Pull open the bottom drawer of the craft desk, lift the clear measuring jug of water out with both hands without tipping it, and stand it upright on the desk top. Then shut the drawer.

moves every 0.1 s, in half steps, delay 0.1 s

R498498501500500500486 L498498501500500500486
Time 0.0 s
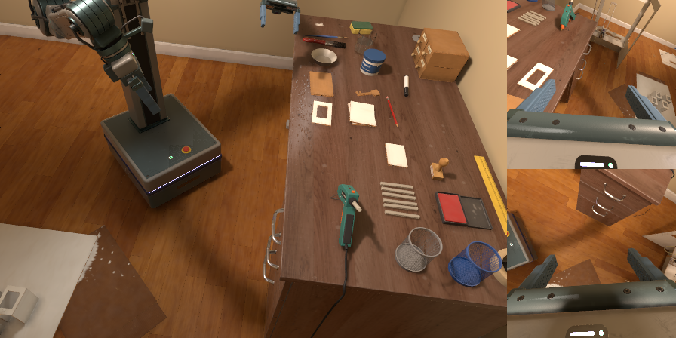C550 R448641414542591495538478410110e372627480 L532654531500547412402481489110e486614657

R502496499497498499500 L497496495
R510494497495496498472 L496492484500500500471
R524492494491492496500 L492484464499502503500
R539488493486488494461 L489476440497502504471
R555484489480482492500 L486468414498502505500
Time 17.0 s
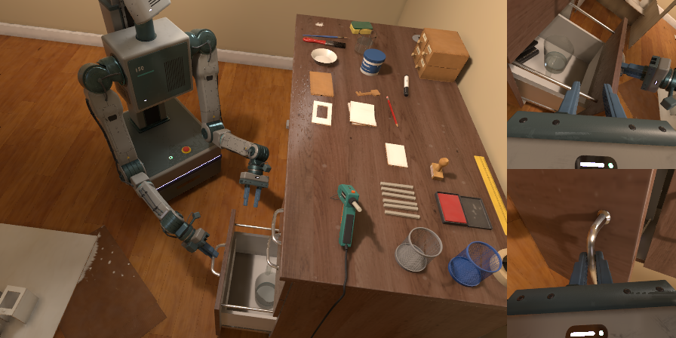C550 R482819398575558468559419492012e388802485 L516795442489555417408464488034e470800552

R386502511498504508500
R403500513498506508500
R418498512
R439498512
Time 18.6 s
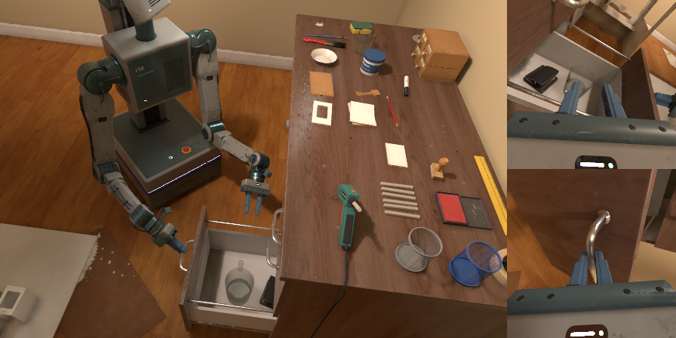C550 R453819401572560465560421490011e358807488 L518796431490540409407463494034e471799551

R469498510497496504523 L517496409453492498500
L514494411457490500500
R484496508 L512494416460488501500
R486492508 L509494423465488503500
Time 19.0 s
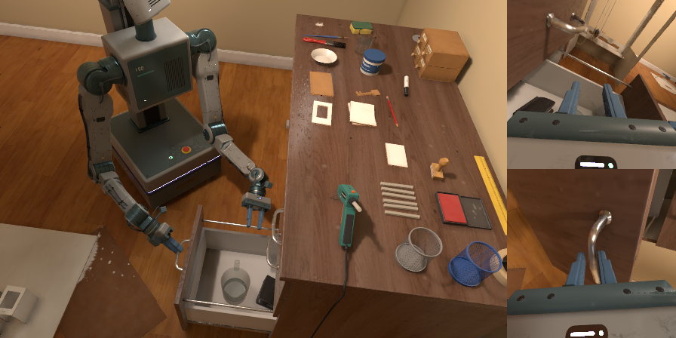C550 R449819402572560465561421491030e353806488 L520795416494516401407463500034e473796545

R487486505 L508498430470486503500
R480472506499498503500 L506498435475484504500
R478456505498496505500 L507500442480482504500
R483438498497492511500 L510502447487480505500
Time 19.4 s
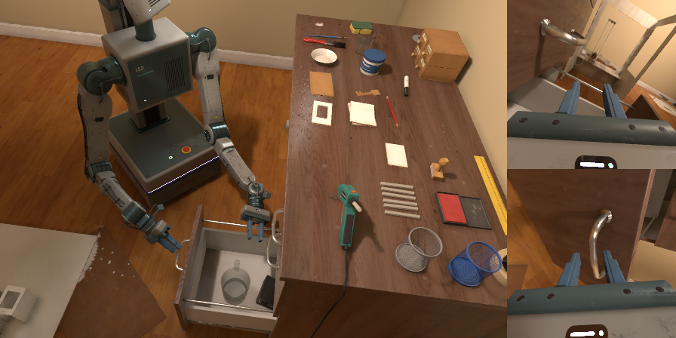C550 R446816402572561466562422492034e350806488 L521795403501498400408461500034e475789537

R496422488496488514500 L513506452491478505500
R520410474494484519500 L516512458498474505500
R539406463494480523500 L520522462506470503500
R561414454494478526500 L521532466516470505500
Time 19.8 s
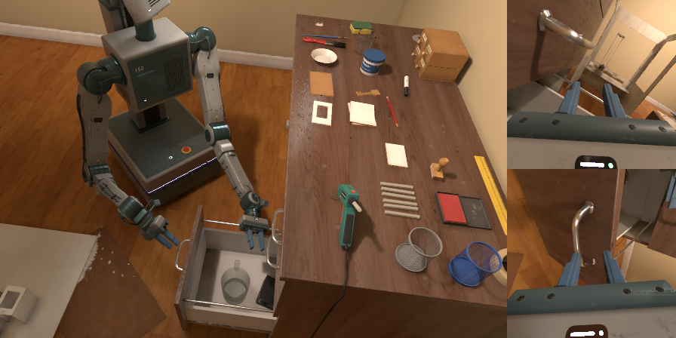C550 R446804400569566469569428499034e351803480 L524797395515494401410458489034e477782530

R577426450494476528500 L519540472525470505500
R591450449496476527500 L516544478533474507500
R600474449497476529500 L513546486538476507500
R603504452498476530500 L505546493541480510500
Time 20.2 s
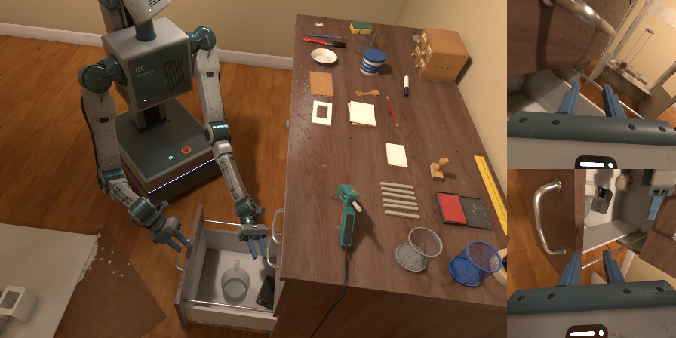C550 R459793391561575476579439511034e373796467 L527804390531508405414459469034e477775523

R605530455498474530500 L501544497541482510500
R599554461499474532500 L495544503542486511500
R590570465499476532500 L492538506542488514500
R579578469496476531500 L483536511542490516500
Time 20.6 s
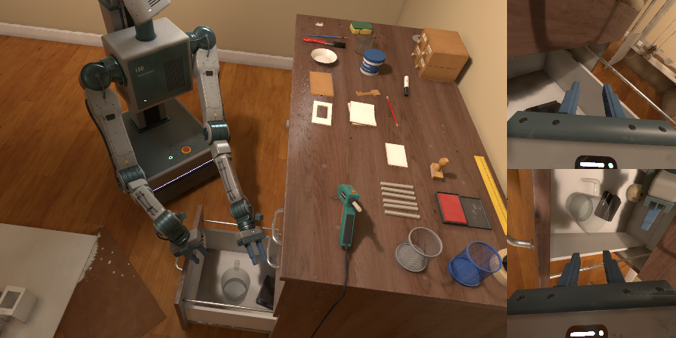C550 R477799383550585485586454523034e396784461 L528812389539532414421464451034e476770519

R566580471495478530500 L478532514542494519500
R556578477496480527500 L469530514541496521500
R545574483495482525500 L464526513537500523500
R530564488495484521500 L456520512532502526500
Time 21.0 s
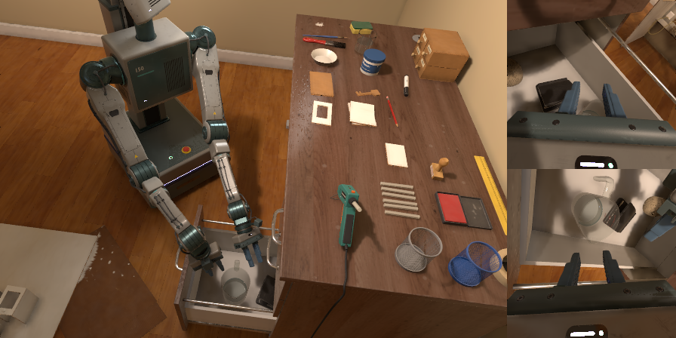C550 R489814378535593490588471537034e414766455 L523819391536559427427469439034e476763514

R520552496493486517500 L456516510527504524500
R511538499495490512500 L464510508518504520500
R505526502497494506500 L473504505510502515500
R501512502497496504500 L485500506505502509500
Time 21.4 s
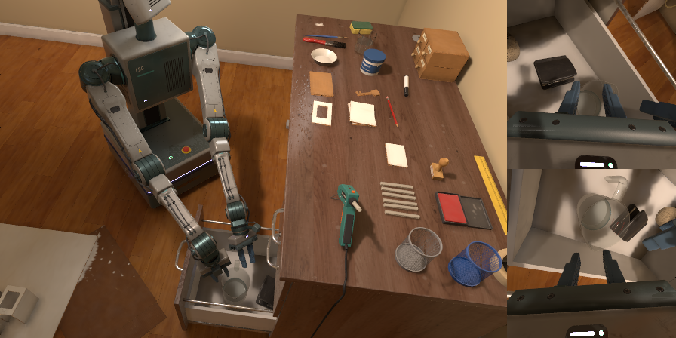C550 R492821378528595490588479543034e419757453 L517822392527570434429468437034e477758511

R499504503
L497496504501500502500
hold
hold
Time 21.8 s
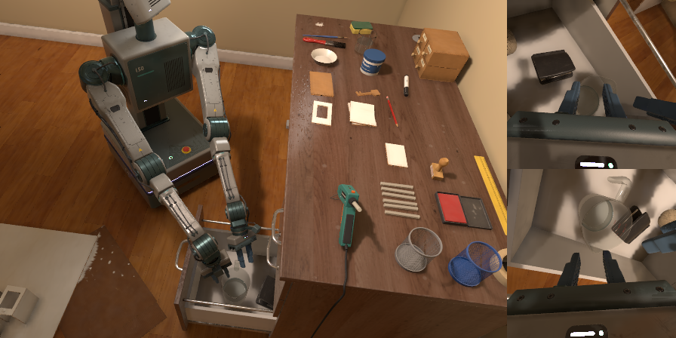C550 R492823378527596489587480545034e421755453 L516823392525572435430467436034e477756511

hold
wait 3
L500494504
hold
hold
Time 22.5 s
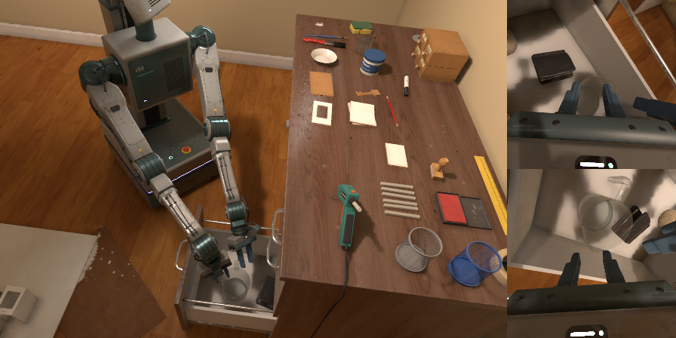C550 R492823378527596489587480544034e421755453 L516822392525572435430467436034e478755510

hold
L498496505
hold
hold
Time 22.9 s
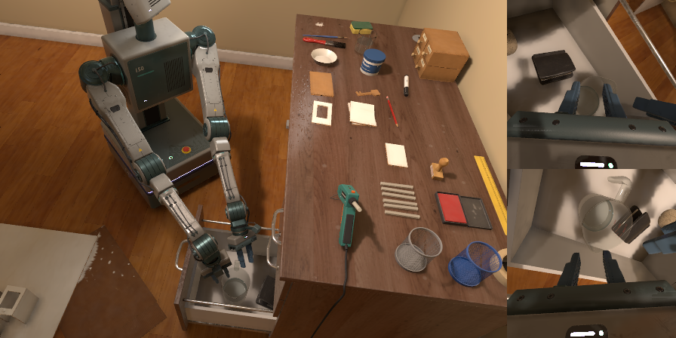C550 R492823378527596489587480544034e421755453 L516822392525572435430467436034e477756511

R499500503 L500498504e504500498
R499510503e502512499 L500510504e504510498
R499526503e502530499 L500526504e504526498
R499546503e501540497 L499546503e508530494
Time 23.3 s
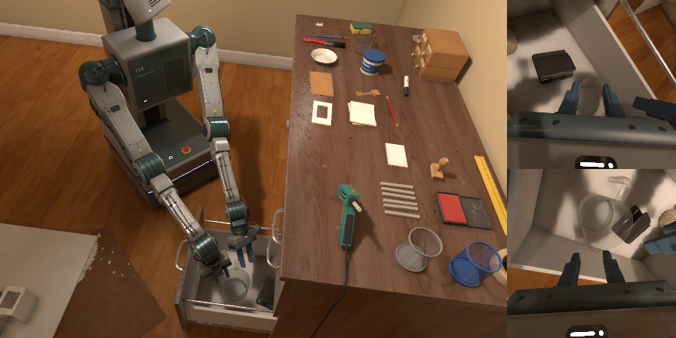C550 R492824378527596489587480544034e421755453 L516823392525572435430467436034e477757511

R499562503e504540495 L499560503e518514486
R499558503e504540495 L499558503e514520488
R498550501e503542496 L499550503e510532493
R498546501e501546497 L498548505e505544497
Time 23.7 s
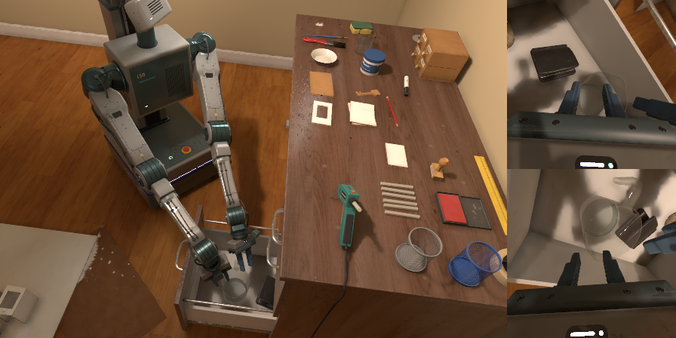C550 R492833378527596489587480544034e421763452 L516832392525572435430467436034e479761510

R498546501e501546497 L499546503e502548499
R499548503e502550499 L500548504e500554500
R499548503e502550499 L499546503e500556500
R499544503e500552500 L498544505e496568505
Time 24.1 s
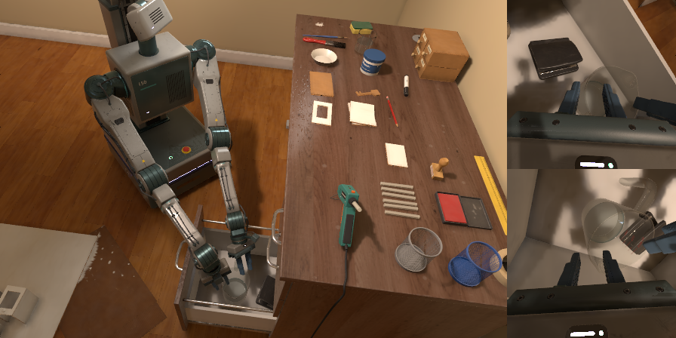C550 R492842378527596489587480544034e421771452 L516841392525572435430467436034e479770509

R499534503e498554501 L497534504e490578510
R499518503e498538501 Le490560510
Re500518500
hold
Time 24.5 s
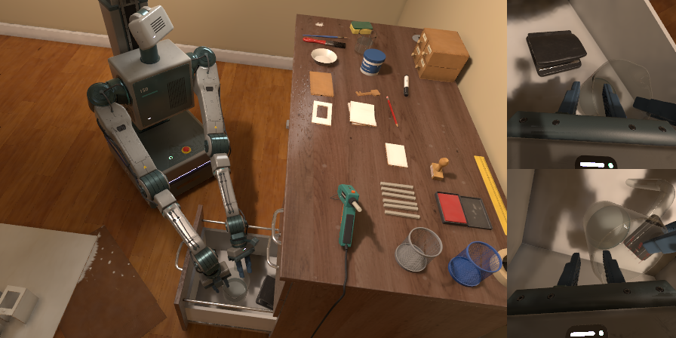C550 R492849378527596489587480544034e421781453 L516848392525572436430467436034e477782511

L500496504
hold
hold
hold
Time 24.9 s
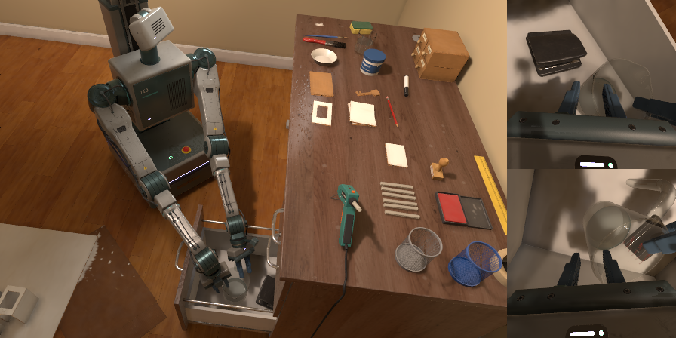C550 R492849378527596489587480544034e421781453 L516848392525572435430467436034e477783511

R498498501502500499466 L499496503500500500466
R498498501504498498500 L497498504
R497498499
R498498501504496498500
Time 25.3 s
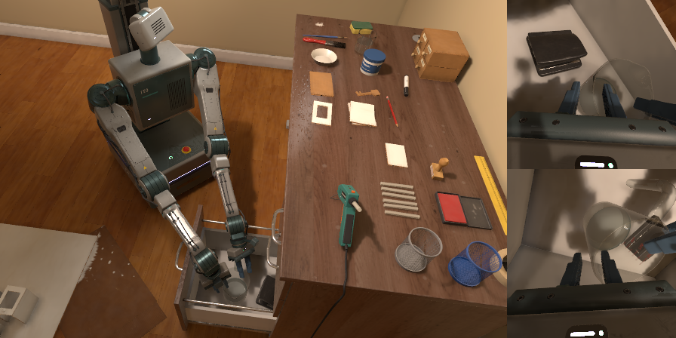C550 R492849378528596491587479545018e421780452 L516848392525572435430467436034e477783511

hold
L501498506
L500496504501502502500
hold
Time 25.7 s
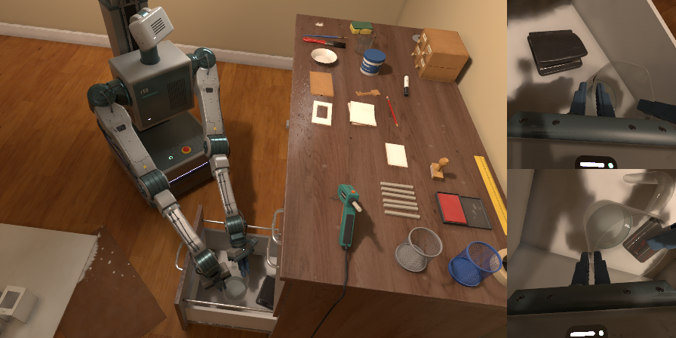C550 R493849378528596492586479546007e421777451 L516848392526573436431468435014e477783511

hold
R495498498503502496500
hold
hold
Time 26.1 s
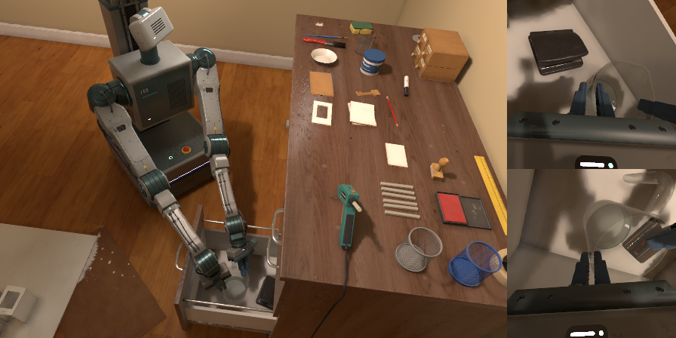C550 R493849378528596492586479546007e421777451 L516848392526573437431469435013e477782511

hold
R496496500
R496492500e498492496 L499490503e503502505
R496484500e498484496 L499482503e503496505
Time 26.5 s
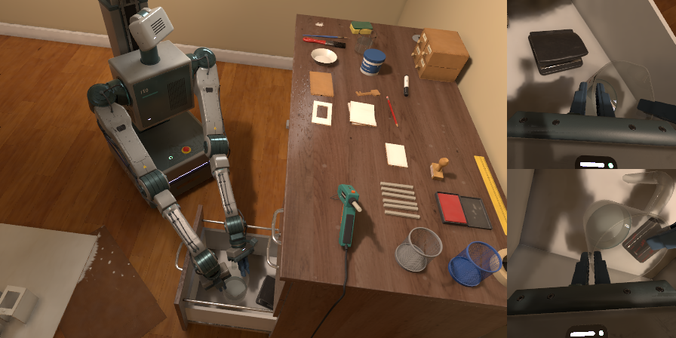C550 R493849378528596492586479546007e421777451 L515848392526573437431469435013e477782511

R496474500e499470494 L499472503e503484505
R496460497e499462494 L501462502e505474504
R496452497e499452494 L499454503e505464504
R496444497e498446496 L499448503e505458504
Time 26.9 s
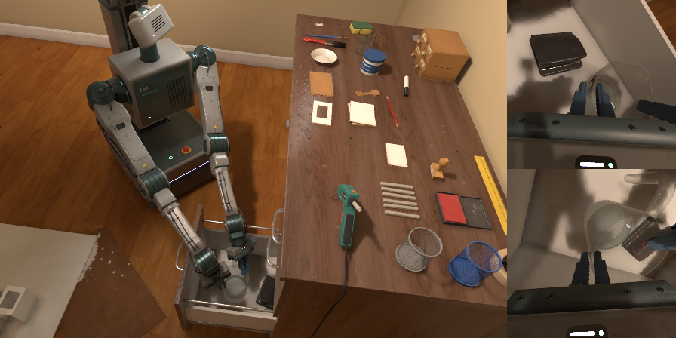C550 R492846378528596492586479546007e421775451 L516845393526573437431469435013e476780511

R496436497e498446496 L499440503e503456505
R496430497e495450498 L499432503e499462507
R496428497e495452498 L499432503e498464508
R496434497e496450497 L499436503e501460506
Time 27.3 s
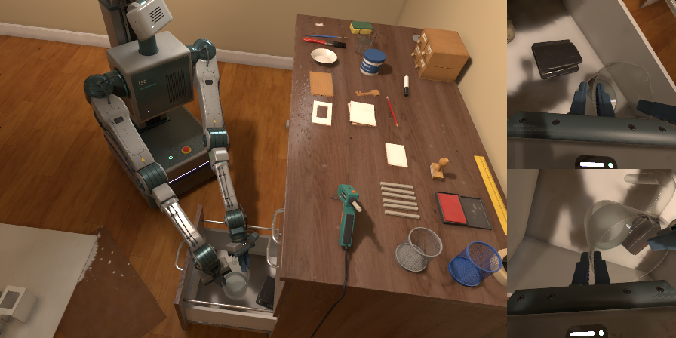C550 R492837378528596492586479546007e421767451 L516835392526573437431469435013e476772511

R496438497e498446496 L499442503e503456505
R496442497e498442496 L499444503e505454504
R496440497e498442496 L499442503e505454504
R496438497e498442496 L499440503e505454504
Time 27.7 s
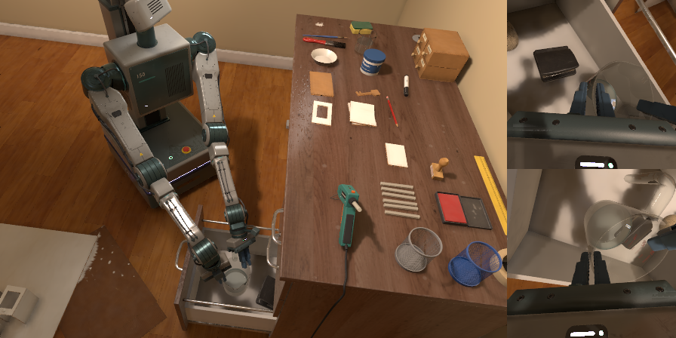C550 R492828378528596492586479546007e421760452 L515827392526573437431469435013e476765511

R496440497e499440494 L499442503e505452504
R496438497e498442496 L499442503e505454504
R496440497e499442494 L499444503e505454504
R497440499e498444496 L499442503e505456504
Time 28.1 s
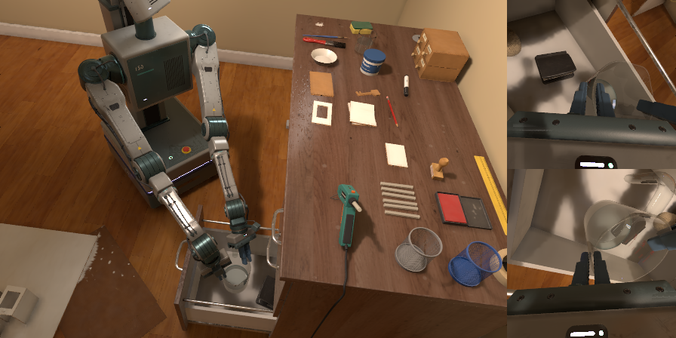C550 R492819378528596492586479546007e421751452 L515818392526573437431469435013e475756511

R497442499e499442494 L499444503e505454504
R497444499e499440494 L499446503e506452503
R497444499e499440494 L499446503e506452503
R497442499e499440494 L499444503e506452503
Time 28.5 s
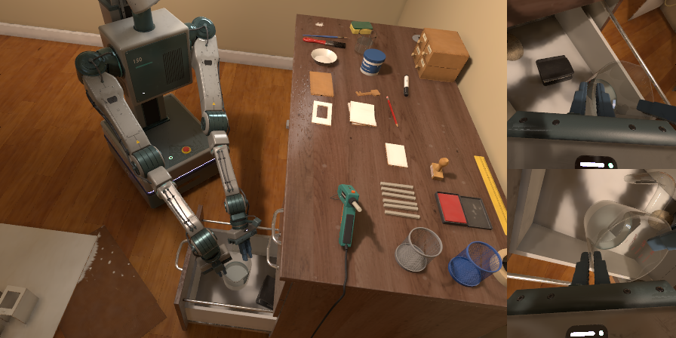C550 R492811378528596492586479546007e421743452 L516810392526573437431469435013e475748511

R497440499e499442494 L499442503e505454504
R497440499e499442494 L499442503e505454504
R497444499e499440494 L499446503e506452503
R497444499e499442494 L499446503e506454503
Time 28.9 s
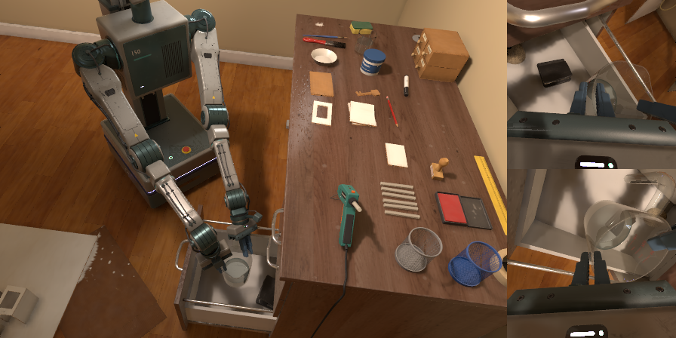C550 R493803378528596492586479546007e421735452 L516801392526573437431469435013e475740511

R497446499e499442494 L499448503e506454503
R497442499e499444494 L499444503e505458504
R496444500e499444494 L499448503e505456504
R496442500e499444494 L499446503e505456504
